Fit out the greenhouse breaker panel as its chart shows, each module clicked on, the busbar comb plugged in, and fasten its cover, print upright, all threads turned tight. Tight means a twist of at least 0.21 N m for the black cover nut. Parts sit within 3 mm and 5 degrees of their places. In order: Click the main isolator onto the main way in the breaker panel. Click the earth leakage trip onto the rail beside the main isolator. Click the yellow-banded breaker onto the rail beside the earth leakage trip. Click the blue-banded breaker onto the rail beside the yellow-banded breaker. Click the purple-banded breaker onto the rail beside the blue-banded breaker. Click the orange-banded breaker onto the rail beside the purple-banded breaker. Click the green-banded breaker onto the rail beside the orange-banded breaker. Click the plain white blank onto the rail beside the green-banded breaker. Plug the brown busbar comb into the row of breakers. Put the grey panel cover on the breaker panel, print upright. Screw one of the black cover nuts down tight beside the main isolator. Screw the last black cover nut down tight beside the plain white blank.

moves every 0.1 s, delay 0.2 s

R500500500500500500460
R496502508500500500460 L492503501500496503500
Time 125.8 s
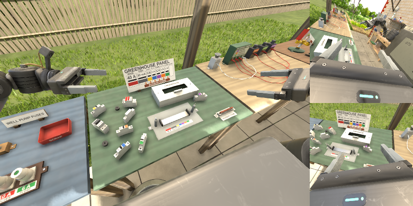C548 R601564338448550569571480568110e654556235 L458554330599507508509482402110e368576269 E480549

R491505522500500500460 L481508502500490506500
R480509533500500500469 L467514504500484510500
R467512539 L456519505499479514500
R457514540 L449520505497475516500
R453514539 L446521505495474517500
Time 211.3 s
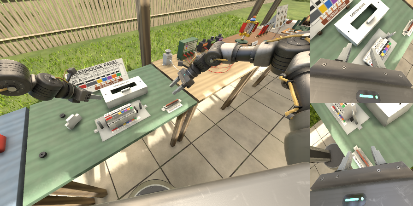C548 R547610373436577500499499600056e619533317 L442601367538577552581500441056e368525297 E498549

hold
hold
hold
hold
hold
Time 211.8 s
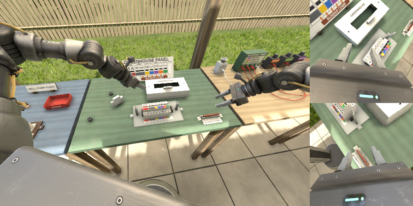C548 R589610353439577519529499596056e640533277 L486601379552576538559500419056e395525335 E516549

hold
L499500500500499500510
L493502501500492500500
L485504502500483500500
L477507502499474501500
L472509502499469501500
L470510503499466501500
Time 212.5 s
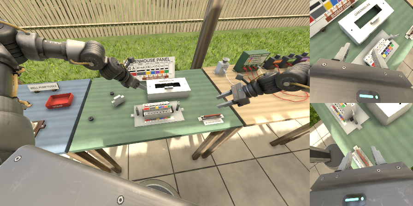C548 R589610353439577520530499595056e640533277 L483603380545577546572500430066e395525335 E516549

L469511502499465501500e526495512
L468510502499464501500
L467511501499464501500
L467511501500464501500
L467511500500464501500e543490512
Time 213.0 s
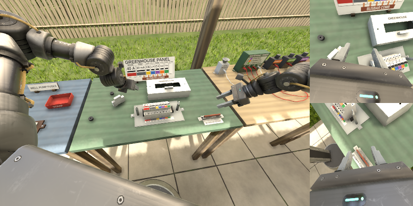C548 R589610353439577520530499595056e640533277 L466608381510578562599499485066e408522340 E516549

L468511499499465500500e539493509
L469512498499466500500e533496507
L472513498499470501500e526502506
L476511499499475501500e521501504
L481511499499480500500e517500503
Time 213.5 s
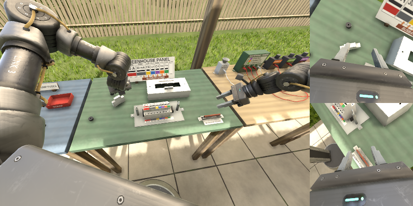C548 R589610353439577520530499595056e639534277 L449615381472579555589499546066e425520345 E516549

L487509499500486500500e512500502
L493506499500493500500
hold
L499500500
L500500500500500500500
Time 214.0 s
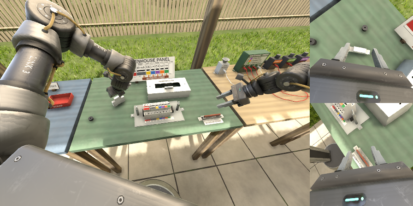C548 R589610353439577520530499595056e640533277 L442619381459579545574500568066e430520346 E516549

L500500500
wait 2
L497511503500500500490
L495522506
L494527506
L495523505
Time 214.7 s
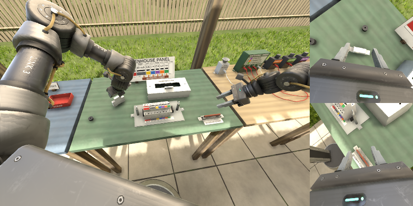C548 R589610353439577520530499595056e640533277 L441622382459579545574500568065e430524347 E516549

L497513503
L499504501
hold
L500500499500500500460
L500500500500499500460
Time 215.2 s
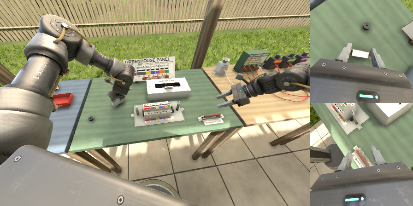C548 R589610353439577520530499595056e640533277 L440630384459579545574500568056e429529348 E516549

L500500500500500500460
L501499500500500500460
L500499499500500500490
L500500500500500500490
L500500500500500500490
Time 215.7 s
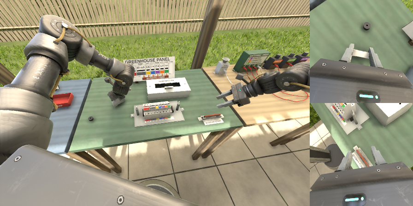C548 R589610353439577520530499595056e640533277 L440630383459579545573500568043e430529348 E516549

hold
hold
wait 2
L505490499500503500500
L512480499500507500500
L524476498500515500500
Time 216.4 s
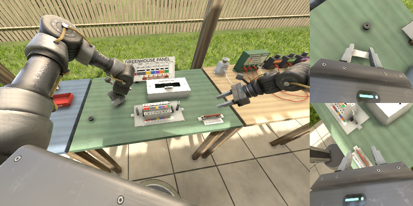C548 R589610352439577520530499595056e640533277 L441628383459579545574500567043e430528347 E516549

L536478496500523500500e505480496
L546479494500528500500e506478495
L551479494500531500500e502482495
L553480493500533500500e491494497
L554480493500534500500e485499498
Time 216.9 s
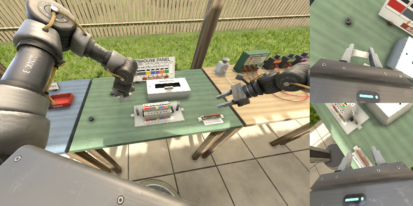C548 R589610353439577520530499595056e639533277 L460617381481579558595500531043e431518345 E516549

L552483492500534499500e481507499
L553484492500533499500e482509500
L553485491500533499500e486506499
L553486490500534499500
L553488490500534499500
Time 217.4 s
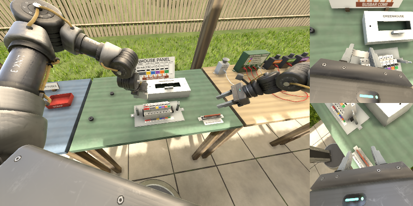C548 R589610353439577520530499595056e640533277 L489608376518579558595500470043e425520345 E516549

L553489489499534500500
L552492488499533500500
L551494488500533499500e508508504
L550499487500534499500e514509505
L548503487500533499500e519511506
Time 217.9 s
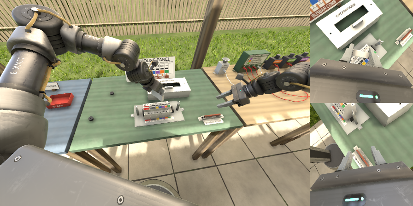C548 R589610353439577520530499595056e640533277 L516602370548580537561501421043e426523346 E516549

L541511488499529499500e521514506
L533519490499524499500
L520527493499516500500
L508531496500509500500
L500529498
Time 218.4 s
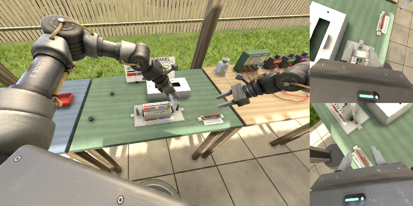C548 R589610353439577520530499595056e639533277 L536609364560579511518500402043e436531349 E516549

L497524499
L497514499500500500500
hold
hold
hold
